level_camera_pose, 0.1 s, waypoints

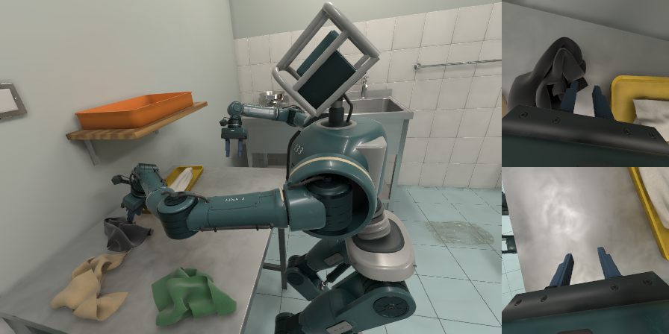R -120 393 989, -12 90 -41, -96 -1 28, 46. L -472 471 690, -53 84 15, 30 2 95, 28. Base. Camera 1330, -4 42 91, 99 10 0
R470598497488590459404499528046 L382618423447584515530502595028 B500500500

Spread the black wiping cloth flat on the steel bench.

R470598497487590459404499527046 L381618423447584515528500596028
